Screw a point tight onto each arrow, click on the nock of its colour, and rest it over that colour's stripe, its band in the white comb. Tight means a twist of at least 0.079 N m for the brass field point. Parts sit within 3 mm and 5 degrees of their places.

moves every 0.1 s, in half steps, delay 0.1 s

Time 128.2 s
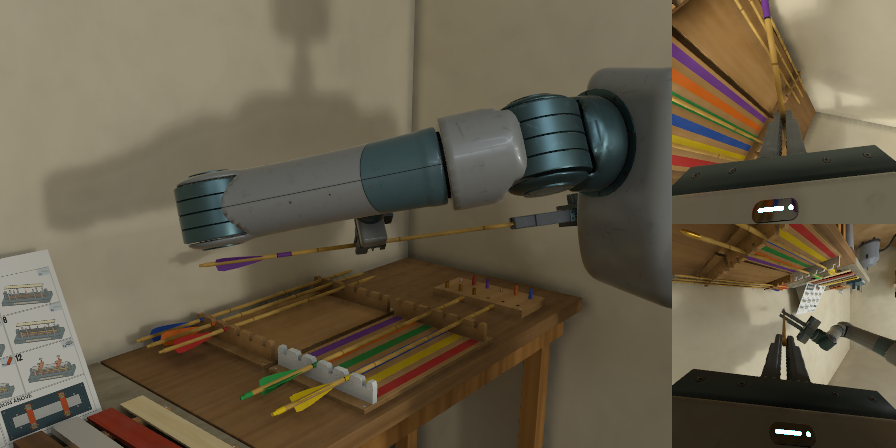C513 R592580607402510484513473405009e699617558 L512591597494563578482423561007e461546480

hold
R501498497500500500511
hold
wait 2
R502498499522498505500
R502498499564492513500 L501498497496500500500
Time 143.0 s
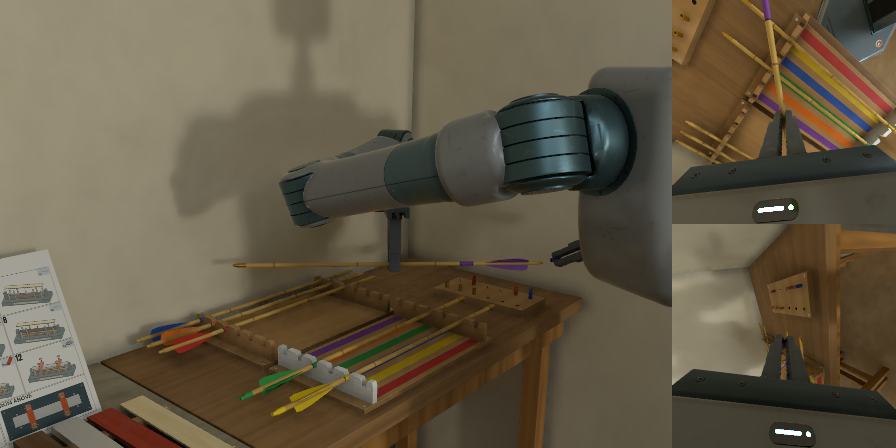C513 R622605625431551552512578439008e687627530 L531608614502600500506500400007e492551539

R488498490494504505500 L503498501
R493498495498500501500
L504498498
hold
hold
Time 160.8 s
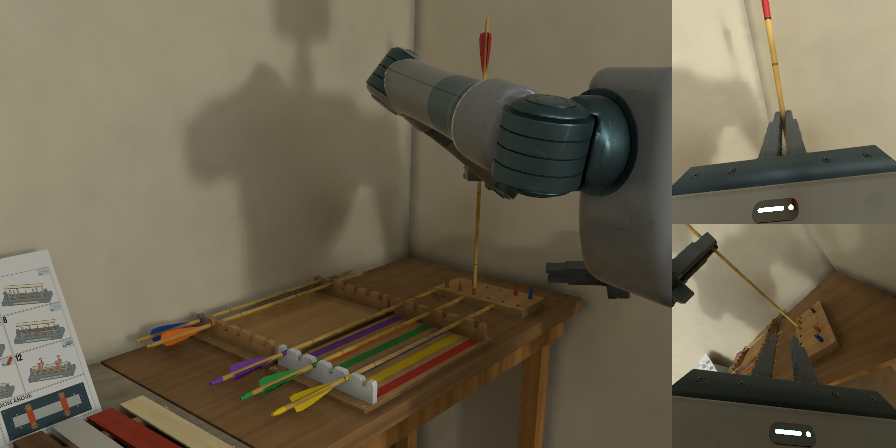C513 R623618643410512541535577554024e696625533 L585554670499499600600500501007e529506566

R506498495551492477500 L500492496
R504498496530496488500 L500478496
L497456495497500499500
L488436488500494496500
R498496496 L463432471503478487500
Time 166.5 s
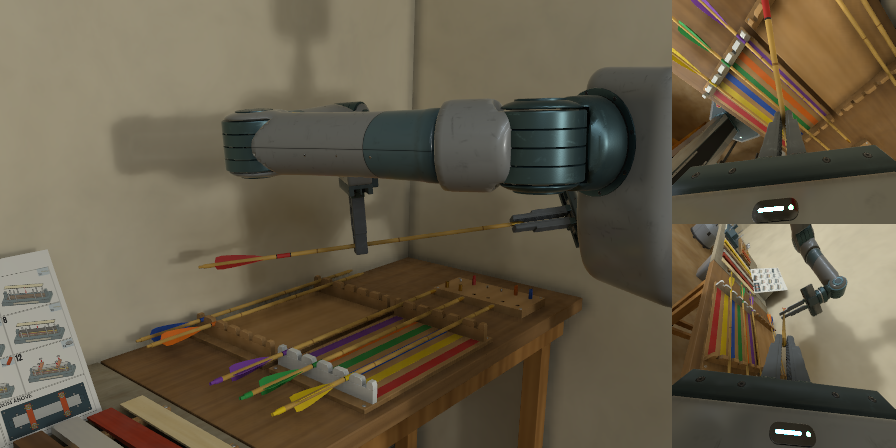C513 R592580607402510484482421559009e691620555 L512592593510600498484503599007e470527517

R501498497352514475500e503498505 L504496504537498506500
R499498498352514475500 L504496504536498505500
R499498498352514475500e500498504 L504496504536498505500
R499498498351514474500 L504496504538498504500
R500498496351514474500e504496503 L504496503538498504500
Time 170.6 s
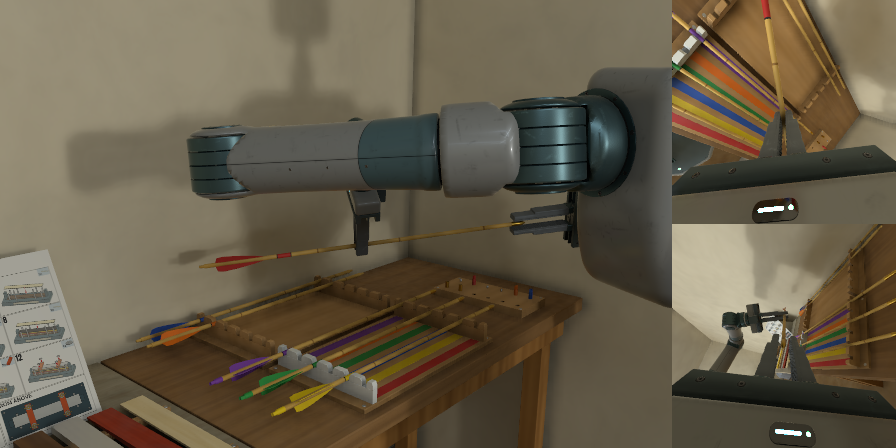C513 R591580607402510484504595532020e694619556 L512592596502590543481458589007e462531497

R504498498647484526500 L505498491459504494500
R503500496648484525500 L503498492459504494500
R501498497648486525500e487502500 L503498492459504494500
R501498497649486526500 L503498492459504494500
R501498497647486527500 L503496492461502493500
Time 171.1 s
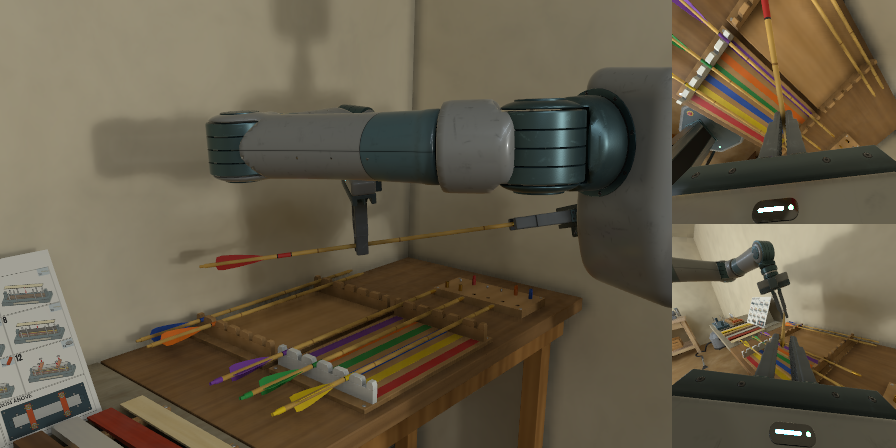C513 R591580607402510484486520597020e693619555 L513592594507599515483486598007e467527509

R502498499647486526500e488502499 L503496492461502493500
R502498499647486526500 L503498492461504493500
R502498499648486525500 L503498492462504495500
R502498499648484525500e488502499 L504496494467504496500
R502498499648484525500 L504496494474502497500
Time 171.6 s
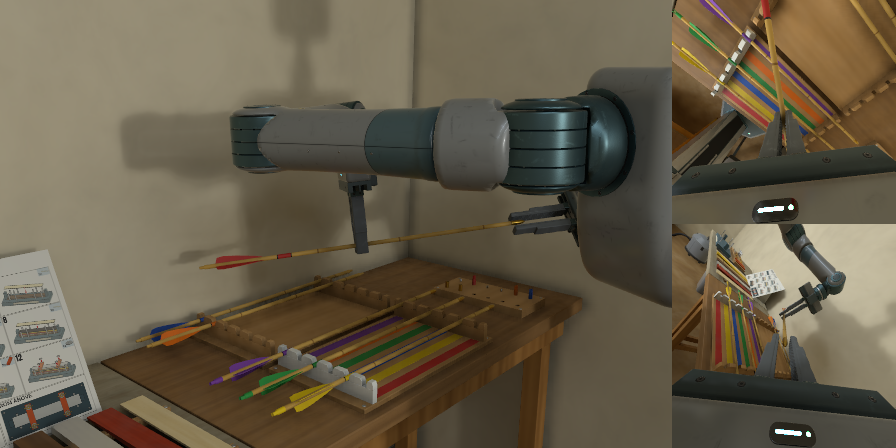C513 R591580607402510484482432571020e691620555 L513592593512599489485512598007e473526522

R501498497647484527500 L504496496481502498500
R500498496638486526500 L502498495487502497500
R500498496597490519500
R501498497552496510480 L501498497497500499500
hold
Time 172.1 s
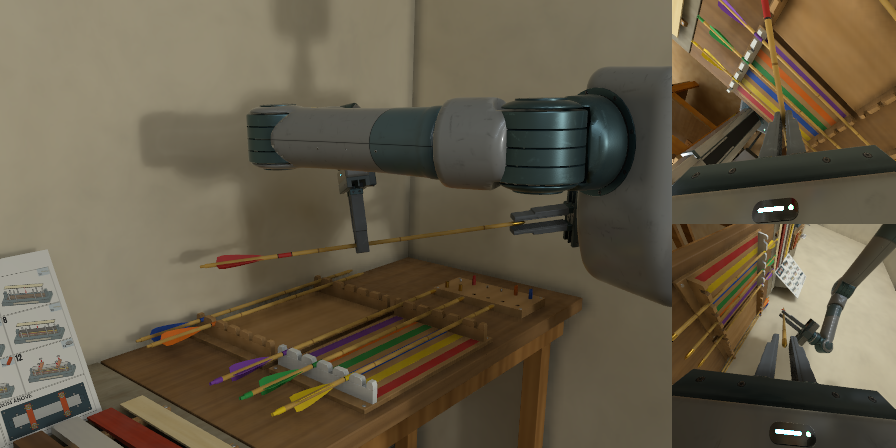C513 R591580607402510484495404471020e690620554 L513592592514595473488529595007e478526529

R502500499504500500500
hold
R502498499490500498500e493500504
R501498497449504492500 L501498497503500501500
R501498497404510483500 L501498497507500501500
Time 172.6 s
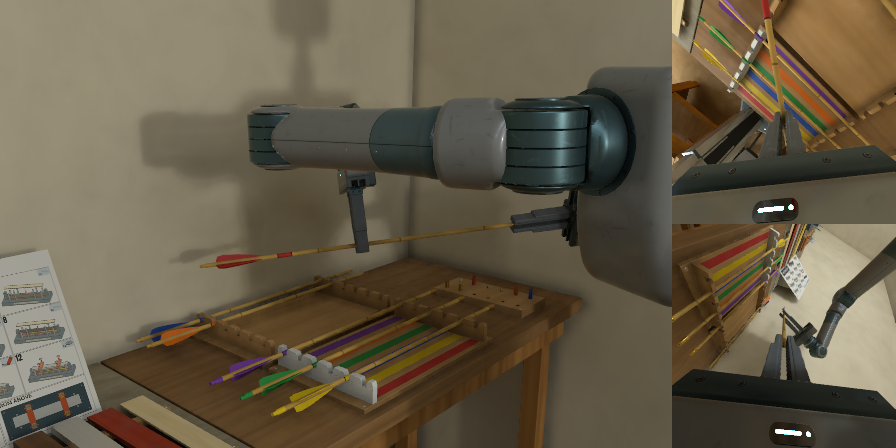C513 R591580607402510484497407464009e690620554 L513592593514595473487529595007e478526529

R501498497372514476500e502500504 L500498500513498503500
R501498497358514474500 L500498500520498504500
R501498497355514474500 L501498502527498505500
R501498497353514474500e503498505 L499498503534498505500
R501498497353514474500 L499498503537496506500
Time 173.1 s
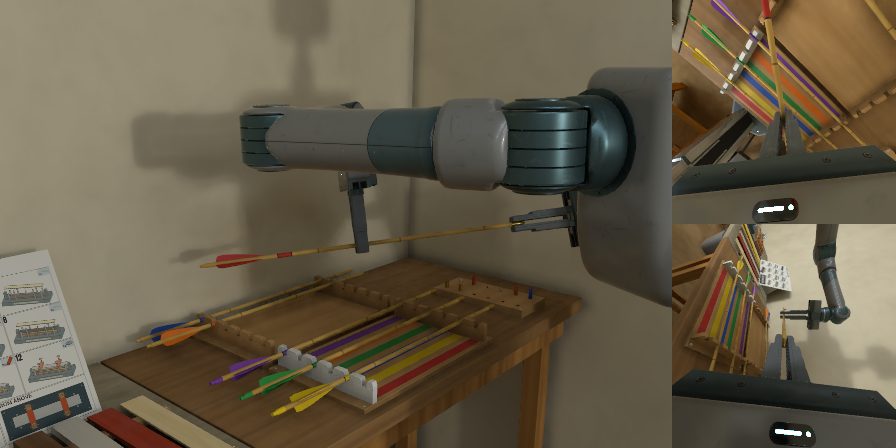C513 R591580607402510484484411543009e690620554 L513592593512598482486520597007e475526525

R501498497353514474500 L501498502538496505500e465498439
R501498497353514474500e505496506 L502498504540496505500
R504498498353514474500 L502498504541498506500
R504496498352514475500e505490502 L501496506541498506500
R503500496351514474500 L502498504541498506500
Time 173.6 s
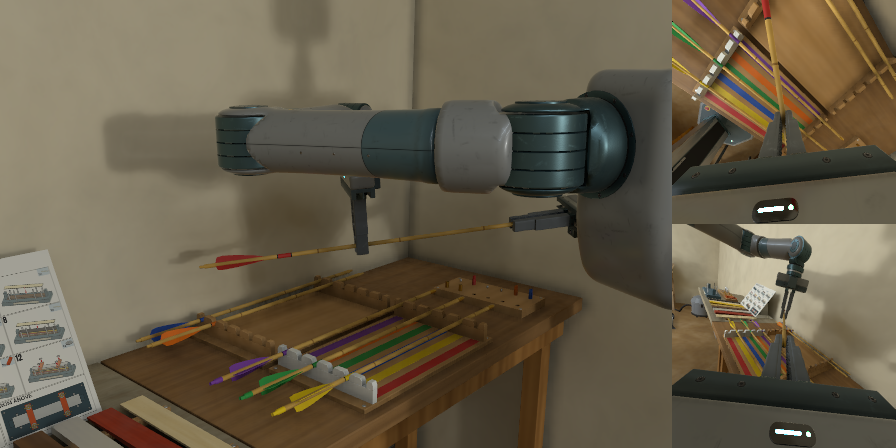C513 R591580607402510484483496598009e692620555 L513592594508599510483492598007e468525512

R501498497352514475500e504498504 L499496503541496506500
R502498499353514474500 L499496503541496506500
R502498499353516474500e504498504 L500494504541498506500
R502498499353516474500 L500494504541498506500
R504498498352516475500 L502496504541498506500
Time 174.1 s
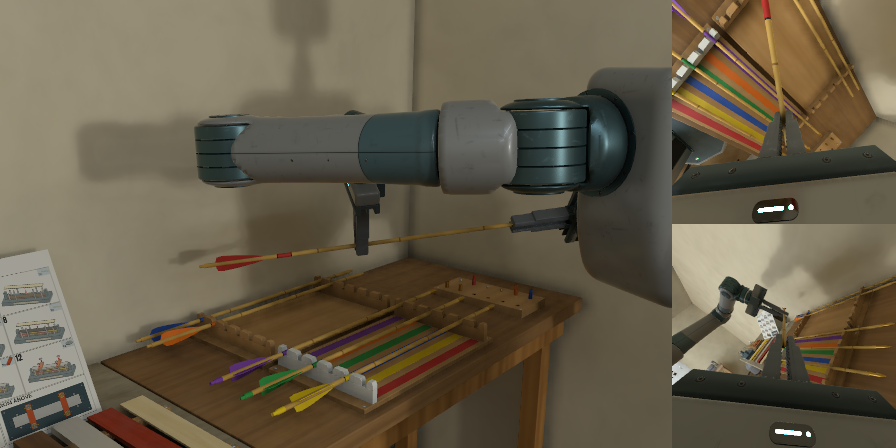C513 R591580607402510484500585553009e694619556 L512592595502593538481463591007e463528500

R504498498352514475500e507496505 L501494502541498506500
R504498498352514475500 L501494502541498506500
R502498499352514475500 L501494502541498506500
R502498499353516474500e510494506 L501494502540498505500
R502498499353514474500 L501494502536498505500
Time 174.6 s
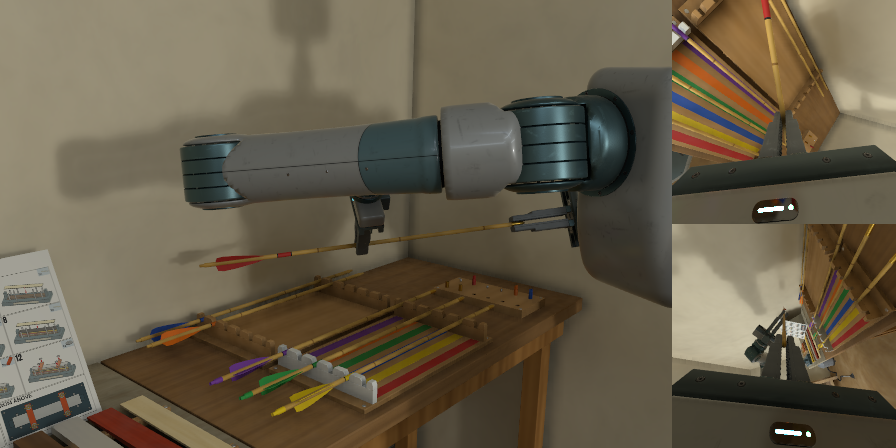C513 R591580607402510484516587453009e696618556 L512591596497578563481438576007e460535489

R502498499353514474500 L503494501529500504500
R503498501352516475500e510494506 L503494501521500503500
R504498500356516475500 L503496501514500502500
R504498498395512481500 L502496499510500502500
R503498496439506490500
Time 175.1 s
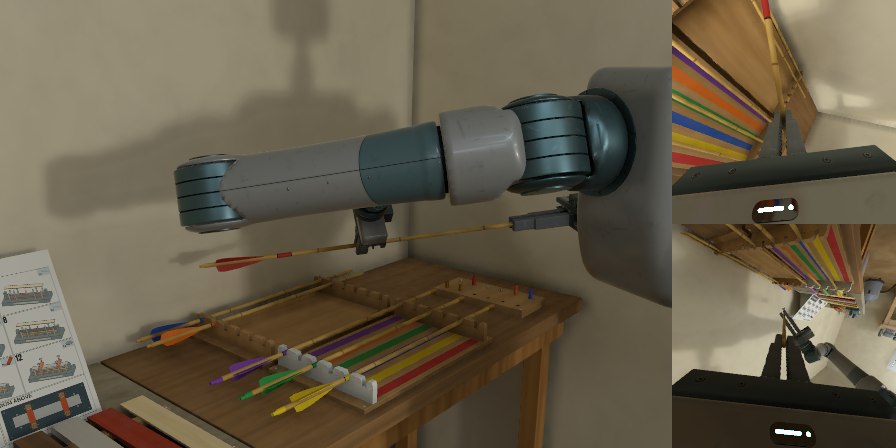C513 R591580607402510484516500401009e699617557 L512591597493564576482424562007e460541482

hold
L502498499
hold
hold
hold
hold
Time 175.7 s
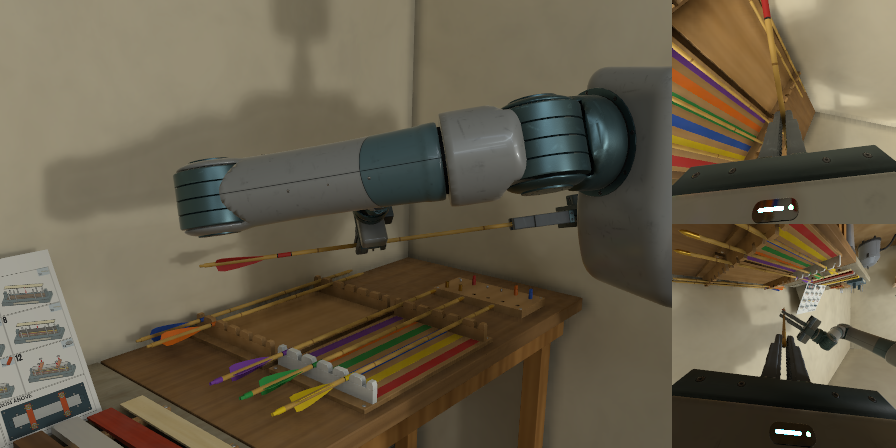C513 R591580607402510484513473405009e700616558 L512591597493562578482422561007e460542481

R504500500
hold
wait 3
R504498498500500500511
hold
hold
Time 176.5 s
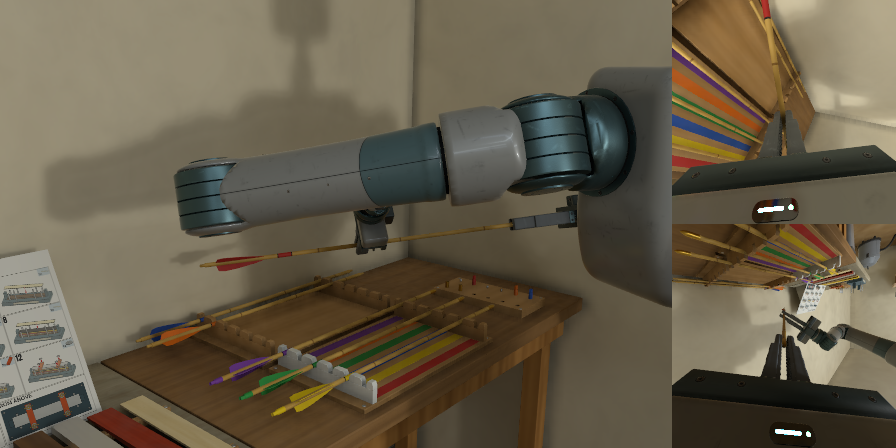C513 R591580607402510484513473405019e700616558 L512591597493562578482422561007e460542482

hold
R501498497522498505500
R502498499566494512500e487504500 L504498498496500500500
R502498499607490518500 L503498496492502497500
R502498499634486523500 L503500496485502496500
